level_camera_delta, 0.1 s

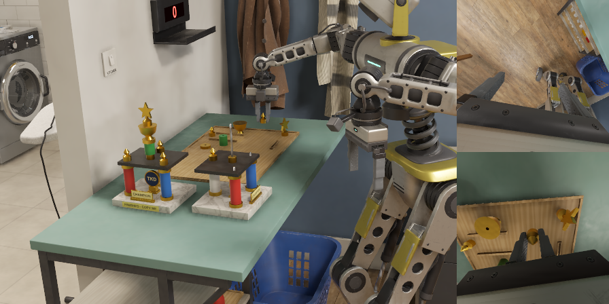R 91 720 2356, 0 100 0, 97 0 -22, 23. L 274 564 1386, 0 100 0, -26 0 96, 110. Base. Camera 793, -2 34 94, 100 5 0

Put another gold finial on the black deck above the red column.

R513489448499484499477 L500500500 B500500500
